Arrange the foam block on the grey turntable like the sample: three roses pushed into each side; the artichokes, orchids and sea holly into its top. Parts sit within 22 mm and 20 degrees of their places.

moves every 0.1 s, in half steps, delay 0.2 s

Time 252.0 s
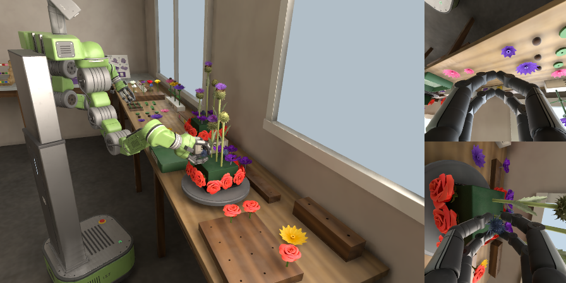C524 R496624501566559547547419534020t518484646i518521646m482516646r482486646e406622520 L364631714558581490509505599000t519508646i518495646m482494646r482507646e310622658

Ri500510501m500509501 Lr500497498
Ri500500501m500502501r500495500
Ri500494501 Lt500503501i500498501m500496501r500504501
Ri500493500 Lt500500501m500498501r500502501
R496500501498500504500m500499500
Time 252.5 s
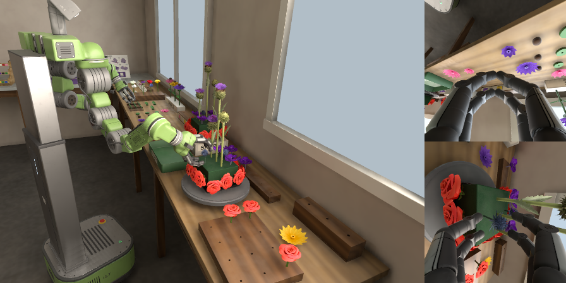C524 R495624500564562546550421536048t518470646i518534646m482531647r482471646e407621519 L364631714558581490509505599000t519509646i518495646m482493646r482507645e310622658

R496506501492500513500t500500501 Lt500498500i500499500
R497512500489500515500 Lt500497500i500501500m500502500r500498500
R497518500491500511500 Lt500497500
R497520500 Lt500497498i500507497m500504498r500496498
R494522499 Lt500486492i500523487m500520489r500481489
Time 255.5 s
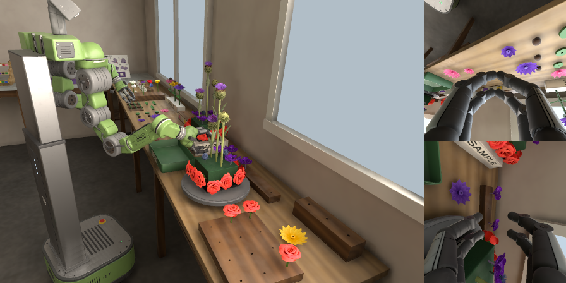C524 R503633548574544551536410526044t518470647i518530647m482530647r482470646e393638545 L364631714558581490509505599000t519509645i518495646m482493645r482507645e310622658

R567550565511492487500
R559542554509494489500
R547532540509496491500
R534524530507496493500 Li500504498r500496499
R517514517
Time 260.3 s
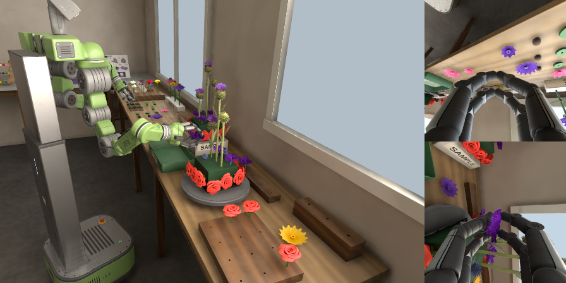C524 R485614520580527553527404508009t519491647i518516647m482512646r482488646e389635535 L364631714558581490509505599000t519508645i518495646m482493646r482506646e310622658

R526512471501520484500
R539514499
R534508510500506497500
R520502508
hold
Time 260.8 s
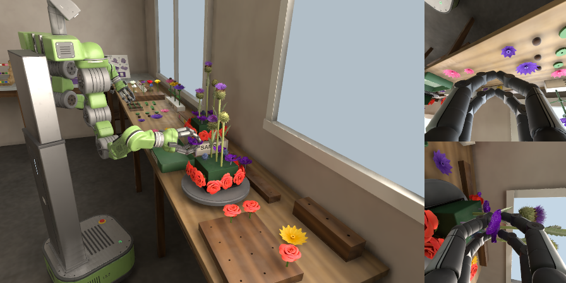C524 R489615511588520543519402506009t519491647i518516647m482512646r482488646e388637535 L364631714558581490509505599000t519508645i518495646m482493646r482506646e310622658

hold
hold
Lt500498499
Li500503498
hold
Li500503499
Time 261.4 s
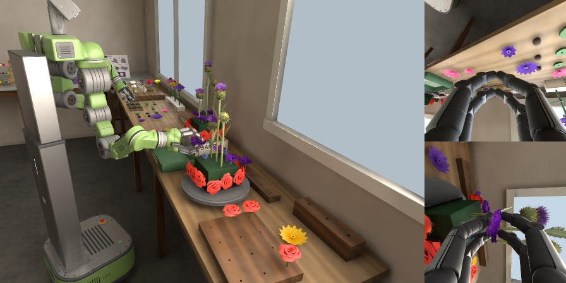C524 R490615512588520543519402506009t519491647i518516647m482512646r482488646e389637536 L364631714558581490509505599000t519508645i518495646m482493646r482506646e310622658

hold
R499500498
Rt499510495i501485494m501488495r501511496
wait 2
R508504504496498498500
R517510507495498496500
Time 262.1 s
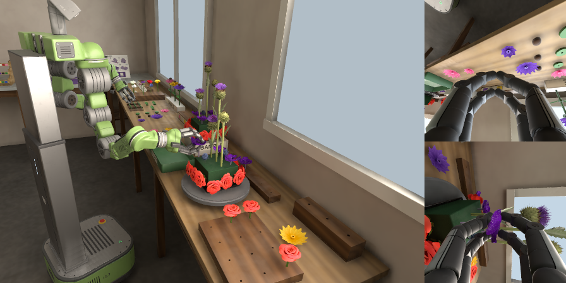C524 R490616512588520543519402506009t518491646i518516647m482512646r482488646e389637536 L364631714558581490509505599000t519508645i518495646m482493646r482506646e310622658

R514516505
R504520502499500498500
R497524500
R496526498
R499520498
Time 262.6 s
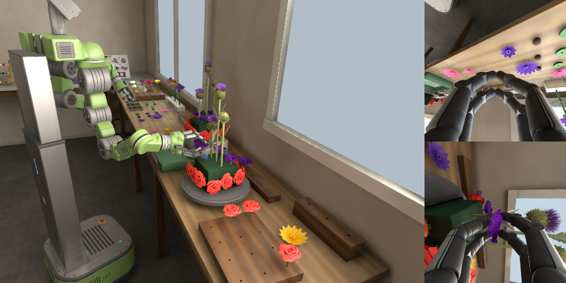C524 R493620513588519543517402509009t518492646i518517647m482513647r482489646e389638537 L364631714558581490509505599000t519508645i518495646m482493646r482506646e310622658

R499516498i501484493m501487495r501509496
hold
hold
Re504508495
hold
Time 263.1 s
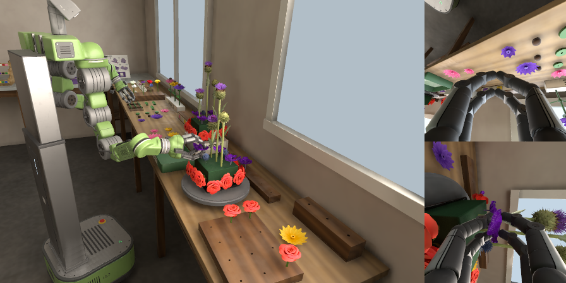C524 R493623513588519543517402509009t518492646i518517646m482513647r482489646e388638537 L364631714558581490509505599000t519508645i518495646m482493646r482506646e310622658

Ri501484494m501487495r501508497
Rt500508497i501486495m501488496r501507498
Rt500503499i500494498m500495498r500503499 Lm500504498
R499502498500500503500t500499500i500501500m500501500r500499500
R499502498495500511500i500501500
R498500497491500519500t500498500i500501500m500501500r500498500
R495496496487500527500t500498500i500501500m500501500r500497500
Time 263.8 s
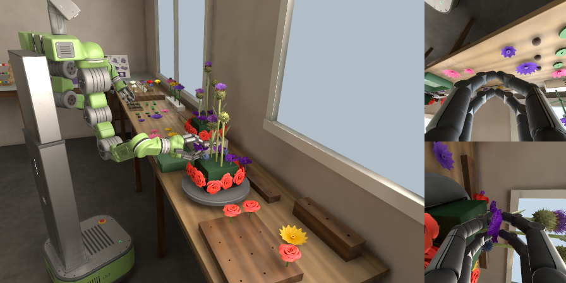C524 R493623513588521543519402510012t519491646i518519647m482515647r482489646e389639537 L364631714558581490509505599000t519508645i518495646m482493646r482506646e310622658

R492494496483500535500t500495500i500503499m500503499r500494500
R488492494481500539500t500488500i500510499m500509499r500487500
R484490492481500541500t500483500i500517499m500515498r500484500e540464473
R487490492486500528500t500486500i500514500m500513499r500485501e531474482 Li500504499
R494494495494500512500i500506500m500507500r500492500e514488492 Lt500497500
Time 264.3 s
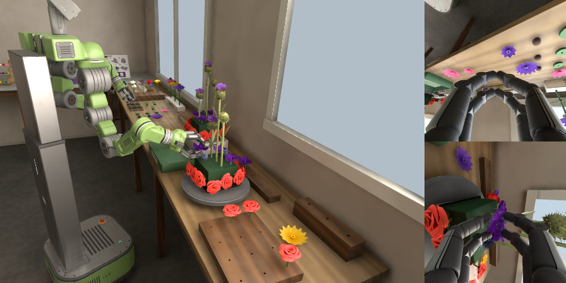C524 R491623512577551538546414523028t518482646i518526646m482521647r482481646e396631532 L364631714558581490509505599000t519508645i518495646m482493646r482506646e310622658

Rt500497500i500498500r500497500e503496498
Ri500495500r500499500 Li500504498
Ri500495500m500499500
R496502501496500508500
R494508499490500520500
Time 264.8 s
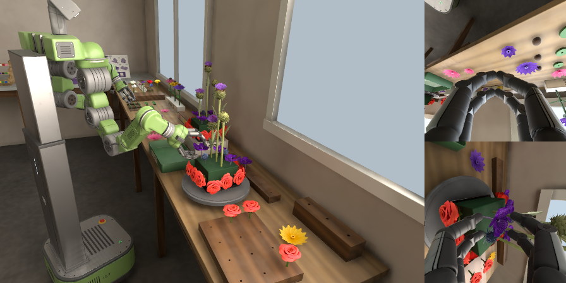C524 R490622511572560535554420526046t518471646i518533646m482531646r482470646e398630530 L364631714558581490509505599000t519508646i518495646m482493646r482506646e310622658

R496512498490500520500
R496516498494500512500 Li500504498
R497522500497500507500i500497500 Lr500497498
R499526498i500495500
R500524497i500494500 Lt500498499m500503499
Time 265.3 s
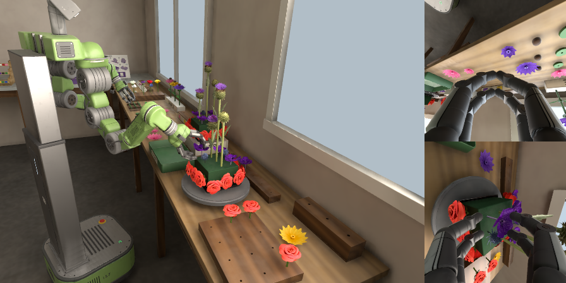C524 R489625511564570531562428531047t518471646i518534646m482531646r482470646e401627530 L364631714558581490509505599000t519508646i518495646m482493646r482506646e310622658

R499518498i500493500
R499512498498500501500i500492500
Ri500491500m500498500 Lr500497499
hold
Ri500492499m500499500
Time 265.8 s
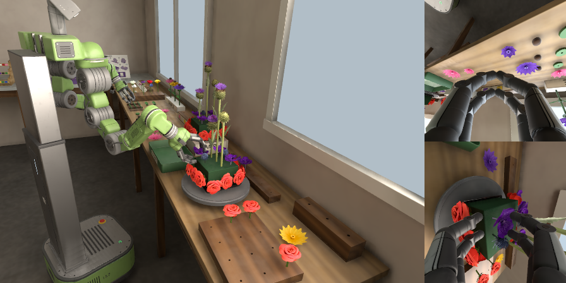C524 R489629511564570531563429532046t518471646i518533647m482531646r482470646e400629531 L364631714558581490509505599000t519508646i518495646m482493646r482506646e310622658

Ri500492499
Rm500501500
hold
hold
Lr500496499
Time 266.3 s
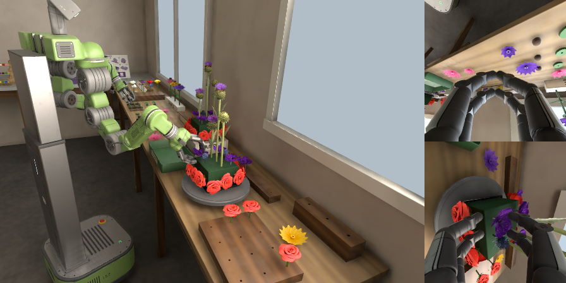C524 R489629511564571531563429532043t518471646i518530647m482530646r482470646e400629531 L364631714558581490509505599000t519508646i518495646m482493646r482507646e310622658

R496498498
R491482494
R485460493i500495499
R485430496503502500500i500500499 Li500503498m500504498
R487408502505504504500i500504500
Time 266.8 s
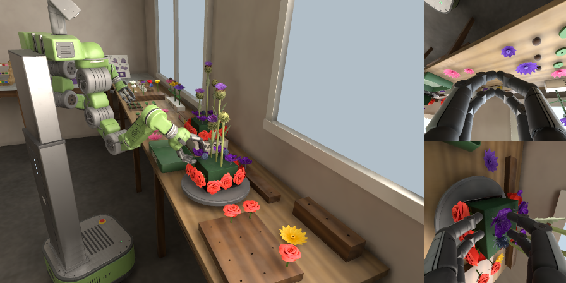C524 R488626510564571531563429532038t518471646i518525646m482530646r482470646e401627530 L364631714558581490509505599000t519508646i518495646m482493646r482506646e310622658

R489388508508506504500i500505500e528438477
R492374513508508504500i500504501
R497370517507508503500
R501370522506508501500 Li500504499
R507370527504510499500
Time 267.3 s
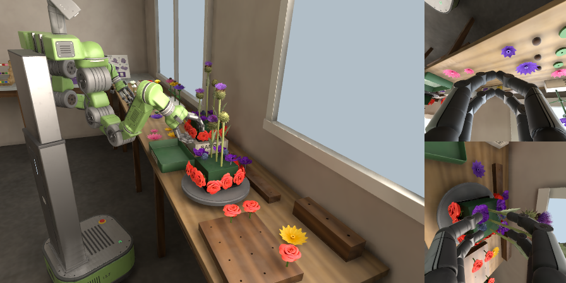C524 R486599512563571531567430524042t518471646i518529646m482530646r482470646e407608525 L364631714558581490509505599000t519508646i518495646m482493646r482506646e310622658

R516374535502512496500
R532386548497514490500e529428523 Le500502500
R551404560494516485500e544456530
R573434573488518479500e562490544
R588470580482518476500
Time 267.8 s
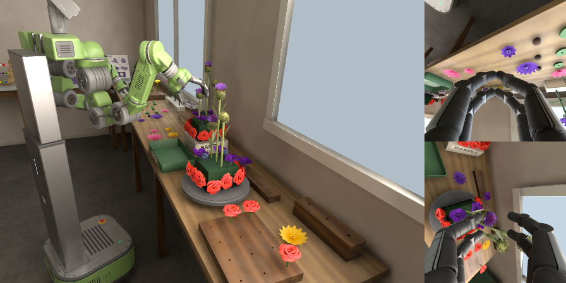C524 R492566522569568525566427517043t518471646i518530647m482530646r482470646e416587529 L364631714558581490509505599000t519508646i518495646m482493646r482506646e310622658

R593508581480518472500
R591540575480518472500 Lm500503499
R580574563484520475500
R568596552488522474500
R553614538494522477500
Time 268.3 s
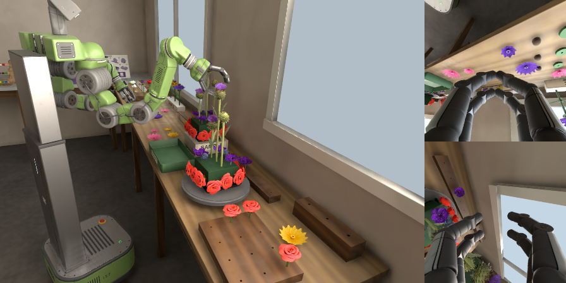C524 R517565542584555503553417519043t518471646i518530647m482530646r482470646e429602547 L365631714558581490509505599000t519508646i518495646m482493646r482506646e310622658

R542622527499522481500
R530630518503520483500
R523634511504518485500
R516636505505518486500
R511634502507518490500
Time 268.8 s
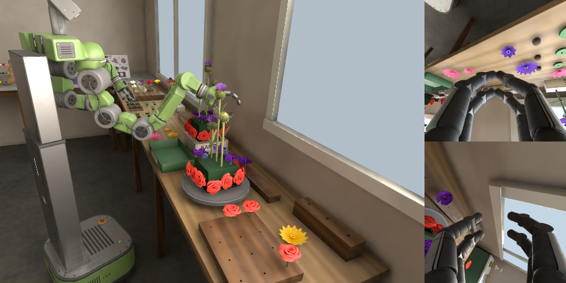C524 R530596550590540485542410511043t518471646i518530647m482530646r482470646e417627558 L364631714558581490509505599000t519508646i518495646m482493646r482506646e310622658

R504634499510516490500
R502626496510516490500
R499610496510514493500
R499594496508510494500
R498578494508508494500
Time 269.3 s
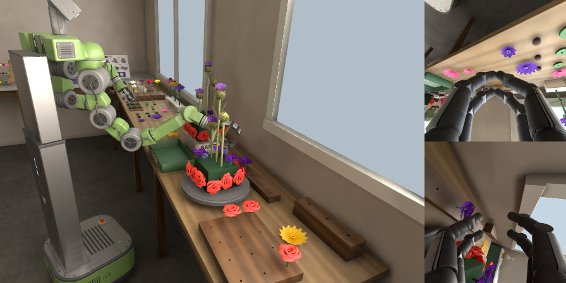C524 R533631550590534473534406497043t518471646i518530647m482530646r482470646e404639559 L364631714558581490509505599000t519508646i518495646m482493646r482506646e310622658

R496560495506506495500
R498532497504504499500
hold
R497498500
hold
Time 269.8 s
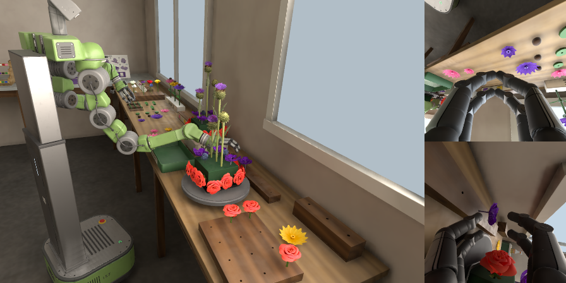C524 R533647549590532470531405490043t518471646i518530647m482530646r482470646e401641559 L364631714558581490509505599000t519508646i518495646m482493646r482506646e310622658

hold
R499498498
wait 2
R499498498
hold
R499498498
R499498498
hold
R502500499t500503500i500496500m500497500r500503500
R514504495t500504500i500495500m500495500r500505500
R529510492500500497500t500504500i500495500 Lt500498499
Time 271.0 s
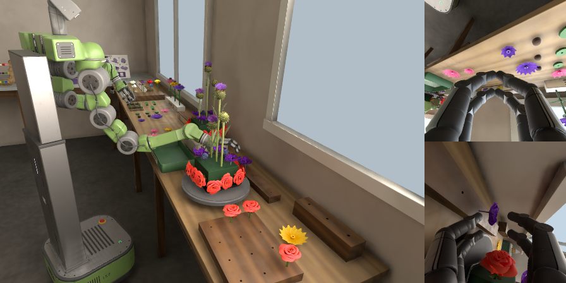C524 R533647548590533470531405490043t518471646i518530647m482530646r482470646e402641559 L364631714558581490509505599000t519508646i518495646m482493646r482506646e310622658

R539514489t500504500i500495500m500496500r500504500 Lm500504498
R542518487500500500500t500504500i500495500m500496500r500504500
R539514486t500504500i500495500m500496500r500504500
R531510488t500504500i500495500m500496500r500504500
R519504491t500504500i500495500m500496500r500504500
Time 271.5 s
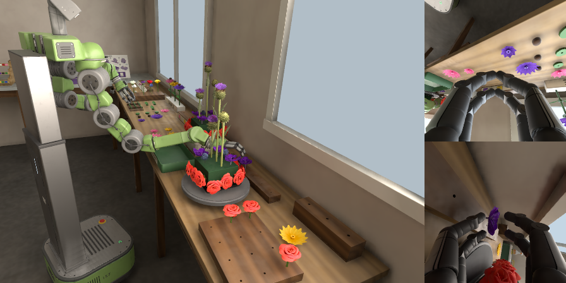C524 R543651546590532470530405490029t518477646i518522647m482524646r482476646e410638559 L364631714558581490509505599000t519508646i518495646m482493646r482506646e310622658

R508502497t500504500i500495500m500496500r500504500
R502500499t500504500i500495500m500496500r500504500
Rt500504500i500495500m500496500r500504500
Rt500504500i500499499m500496500r500504500
R497496500t500504500i500500499m500496500r500504500
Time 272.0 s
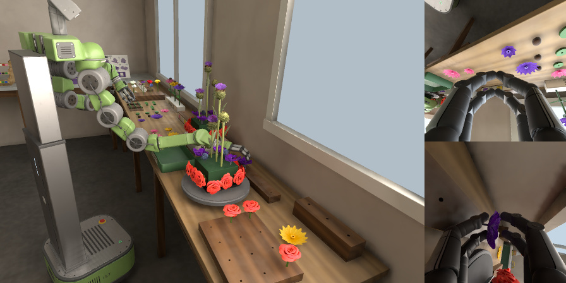C524 R547652545590532470530405490017t518483646i518516647m482518646r482482646e413636558 L364631714558581490509505599000t519508646i518495646m482493646r482506646e310622658

R497486500t500504500m500496500r500499500
R497472500t500504500m500496500r500499500
R497462500t500504500m500496500
R497460500t500499500m500498500
R497462500t500503498i500495498m500496498r500505498
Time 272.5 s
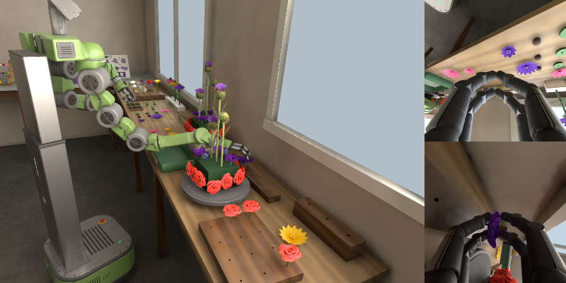C524 R547649545590532470530405490012t518488647i518517647m482513647r482483647e414636558 L364631714558581490509505599000t519508646i518495646m482493646r482506646e310622658

R499468498t500504498i500493498m500495498r500507498
R499482498i500494498 Lm500503499
Ri500496499m500497499r500504499
R497498500r500503499
Rt500503499
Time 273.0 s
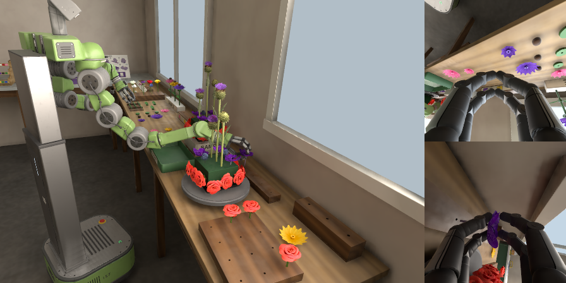C524 R547642544590532470530405490011t519489646i518516646m482512646r482485646e414635558 L364631714558581490509505599000t519508646i518495646m482493646r482506646e310622658

Ri500495498
hold
R497498500
hold
hold
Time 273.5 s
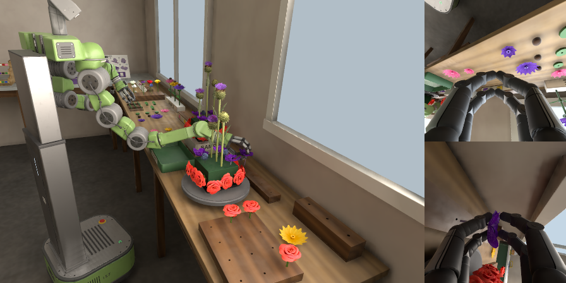C524 R547642545590532470530405490011t519489646i518516646m482512646r482485646e414635558 L364631714558581490509505599000t519508646i518495646m482493646r482506646e310622658

R488470501505496504500t500504498i500494498m500494497r500505498
R478440501510490510500t500506498i500492497m500492497r500507498 Li500504498
R468412501513486515500i500490497m500491497r500508498
R461400501516482518500t500507497i500489496m500491496r500509497
R453382500517478520500t500508496i500488495m500489495r500510496
R448372496518476521500i500488495r500511496
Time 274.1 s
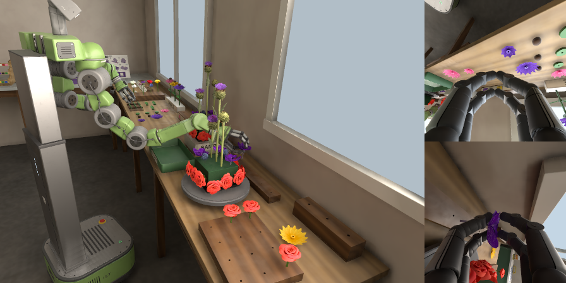C524 R542629545589541480539409485010t519489646i518515646m482511646r482486646e415631556 L364631714558581490509505599000t519508646i518495646m482493646r482506646e310622658

R443370492519474523500i500487495
R437370489520474520500
R430374482519472519500e545424450 Le501498502
R422380475517472517500e538424440
R411392463514472512500
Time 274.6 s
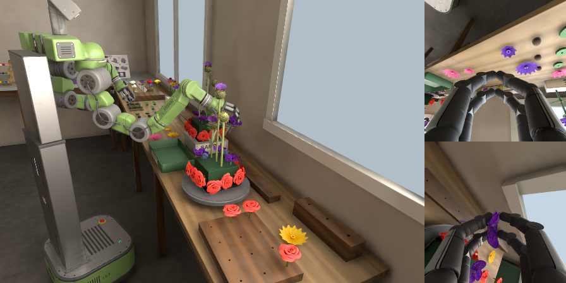C524 R527596545582557507558420482009t519490646i518515646m482511645r482486646e424614546 L364631714558581490509505599000t519508646i518495646m482493646r482506646e310622658

R403410452512472506500
R393442437509474499500
R389472422505476489500
R400510407500474480500
R419540396498472474500
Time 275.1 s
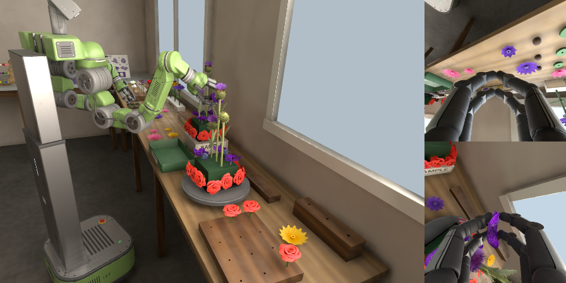C524 R502574533574559532564424490009t519490646i518515646m482511645r482486646e417603529 L364631714558581490509505599000t519508646i518495646m482493646r482506646e310622658

R449566389497470472500
R476584389496468471500
R498596392497468468500
R512602397495470466500
R522602405494474467500
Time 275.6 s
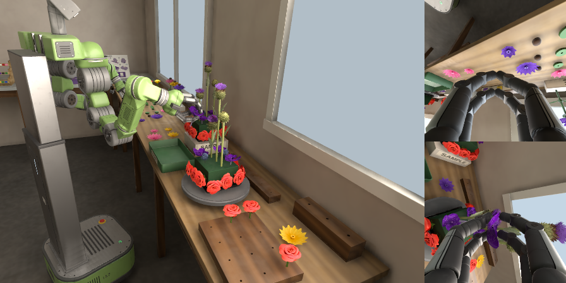C524 R487588506575541552543410507009t519490646i518515646m482511645r482486646e403616516 L364631714558581490509506599000t519508646i518495646m482493646r482506646e310622658

R530594419494476472500 Lt500498499
R540578453495482479500
R547556490495490486500 Lm500504499
R543532515495496494500
R530512525
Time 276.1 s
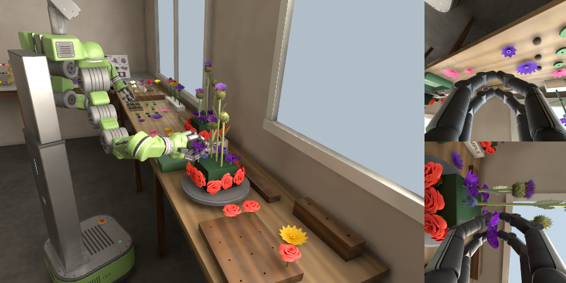C524 R495612487570524567516403517009t519490646i518515646m482511645r482486646e408614505 L364631713558581490509505599000t519508646i518495646m482493646r482506646e310622658

R514502519t499507498i501490496m501492497r501508497 Lm500504498
R502498506t499505498i501492497m501494498r501506498
hold
hold
hold
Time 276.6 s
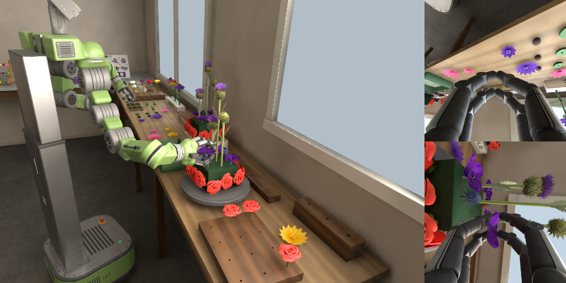C524 R501615490570524568515403519009t518489646i518515646m482511646r482486646e410615507 L364631714558581490509505599000t519508646i518495646m482493646r482506646e310622658

hold
hold
hold
hold
R496496501
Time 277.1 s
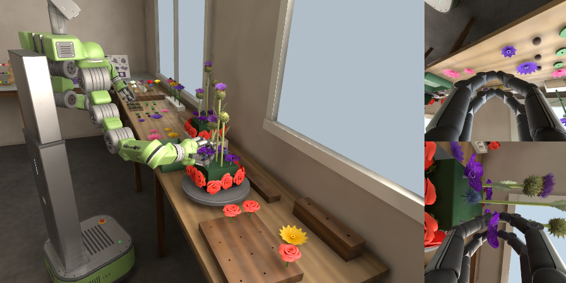C524 R501615490570524567515403519010t518489646i518515646m482511646r482486646e410615507 L364631714558581490509505599000t519508646i518495646m482493646r482506646e310622658

hold
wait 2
R510504510500500497500
R520512520
R515520517 Lr500497498
R504522505
